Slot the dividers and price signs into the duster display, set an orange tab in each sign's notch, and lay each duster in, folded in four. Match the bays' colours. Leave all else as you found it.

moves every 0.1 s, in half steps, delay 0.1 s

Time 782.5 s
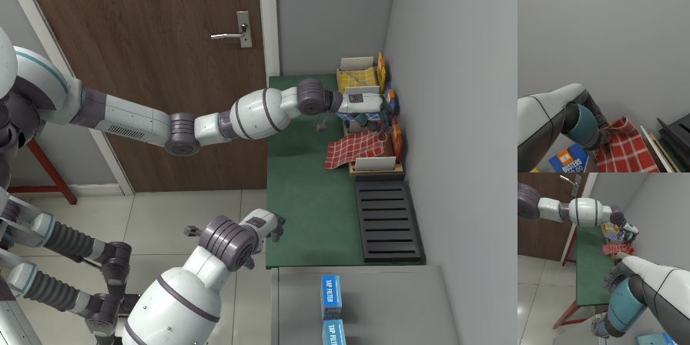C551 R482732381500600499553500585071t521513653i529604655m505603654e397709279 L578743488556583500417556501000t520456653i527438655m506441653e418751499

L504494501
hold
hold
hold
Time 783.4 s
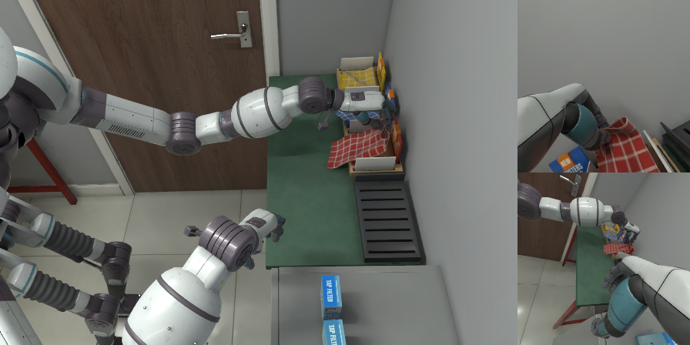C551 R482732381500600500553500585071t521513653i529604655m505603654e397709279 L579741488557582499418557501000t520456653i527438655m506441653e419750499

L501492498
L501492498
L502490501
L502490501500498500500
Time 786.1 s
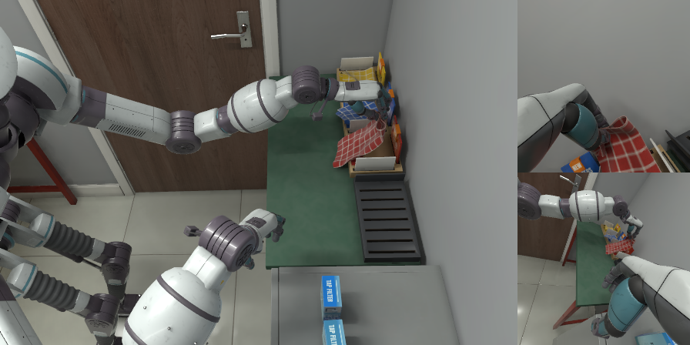C551 R482732381500600500553500585071t521513653i529604655m505603654e397709279 L574731489557582501418557500000t520456653i527438655m506441653e419750501

L490490500
L490490500
L490490500
L490490500
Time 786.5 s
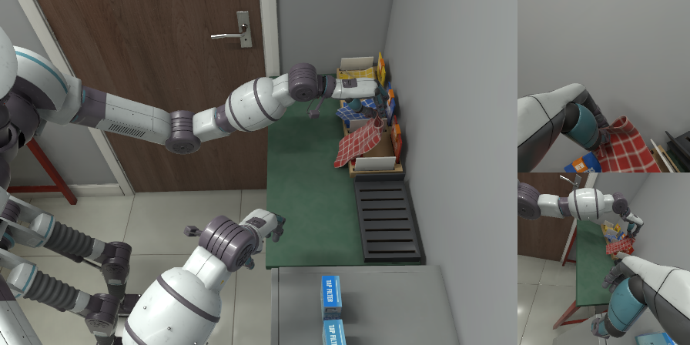C551 R482732381500600500553500585071t521513653i529604655m505603654e397709279 L572728489557582501418557500000t520456653i527438655m506441653e418751501

L490490500
L489490502
L492492501
L492492501
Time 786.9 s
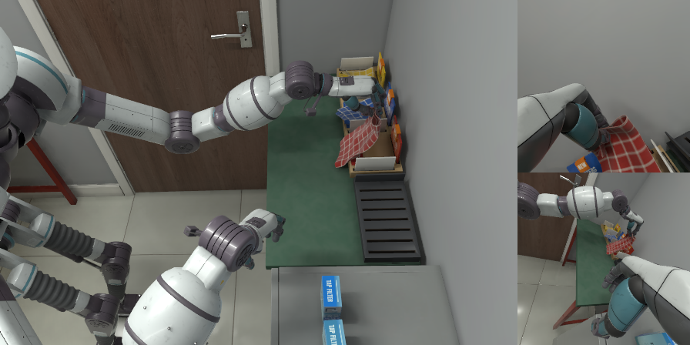C551 R482732381500600500553500585071t521513653i529604655m505603654e397709279 L570726489557582501418557500000t520456653i527438655m506441653e418751502

L494494501
L497496500
L498498499
hold
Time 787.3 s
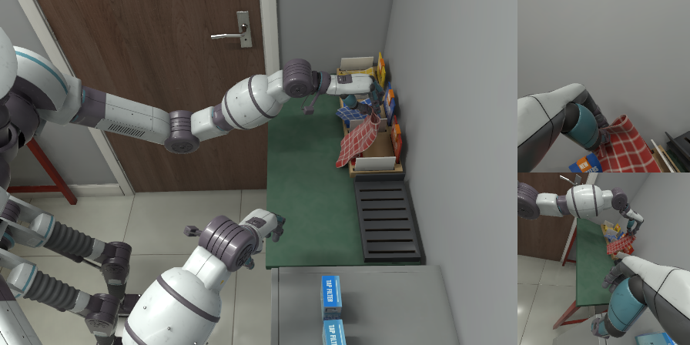C551 R482732381500600500553500585071t521513653i529604655m505603654e397709279 L568725489557582501418557500000t520456653i527438655m506441653e417751502

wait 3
L499498502
L499494502
L499492502
L500492500
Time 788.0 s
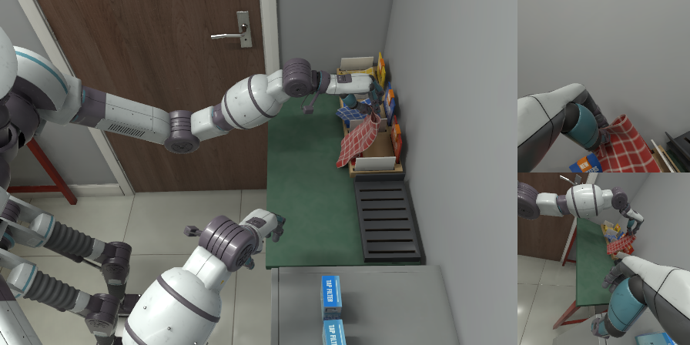C551 R482732381500600500553500585071t521513653i529604655m505603654e397709279 L568724489557582501418557500000t520456653i527438655m506441653e417751502

L498492499498502499500
L498492499
L499492502
L497490500
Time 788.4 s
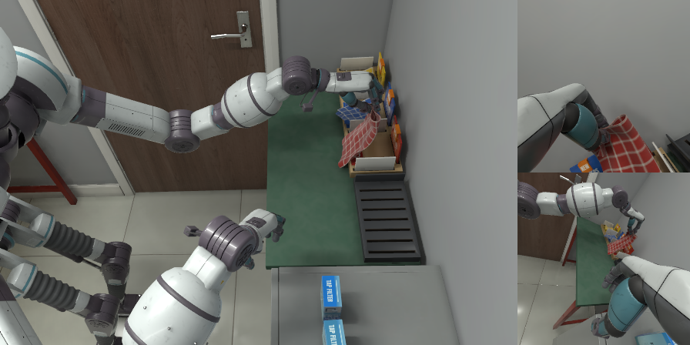C551 R482732381500600500553500585071t521513653i529604655m505603654e397709279 L568722489558582500418558501000t520456653i527438655m506441653e418751503

L497490500
L498492499
L500494500
L500496500
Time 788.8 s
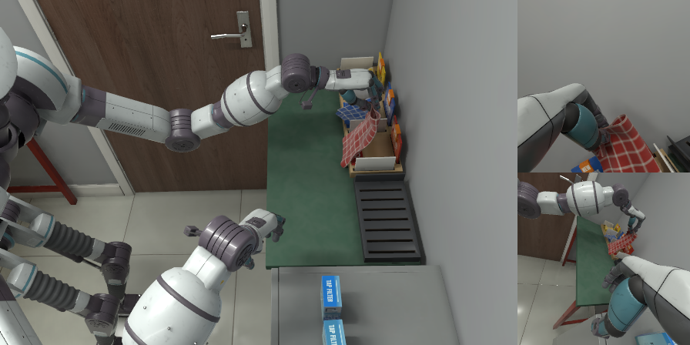C551 R482732381500600500553500585071t521513653i529604655m505603654e397709279 L568721489558582499418558501000t520456653i527438655m506441653e418750503

L500496500
hold
hold
hold
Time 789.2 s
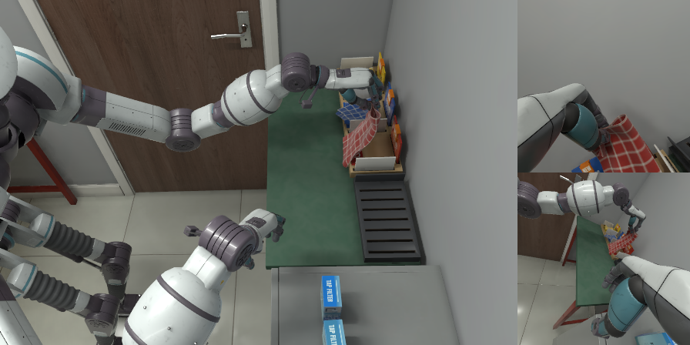C551 R482732381500600500553500585071t521513653i529604655m505603654e397709279 L568720489558582499418558501000t520456653i527438655m506441653e418750503

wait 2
L503504500
L504506501
L506508502
L509510501
L509512501
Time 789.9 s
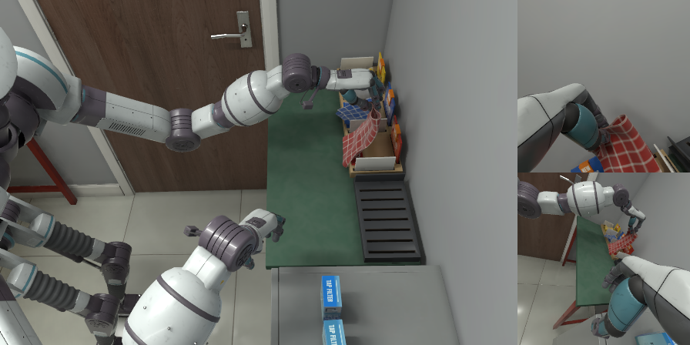C551 R482732381500600500553500585071t521513653i529604655m505603654e397709279 L568721489558582499418558501000t520456653i527438655m506441653e418750503

L510512500
L509512501
L509512501
L510512503
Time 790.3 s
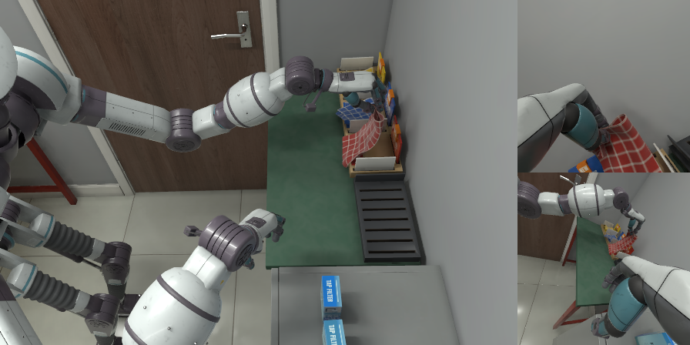C551 R482732381500600500553500585071t521513653i529604655m505603654e397709279 L570724489557582499418557501000t520456653i527438655m506441653e419750502

L512512501
L510510500
L509512501
L509510501
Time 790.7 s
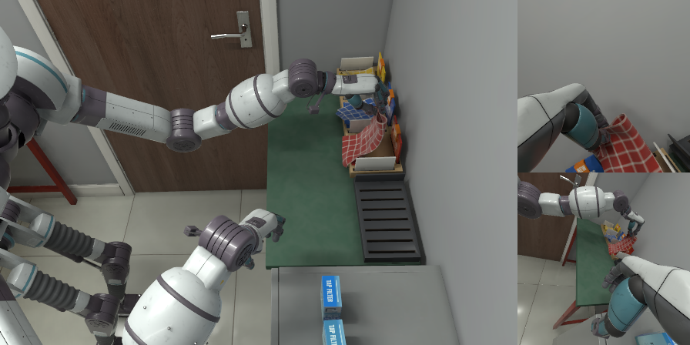C551 R482732381500600499553500585071t521513653i529604655m505603654e397709279 L573726489557582499418557501000t520456653i527438655m506441653e419749502

L512510501
L512510501
L510514503
L509512501
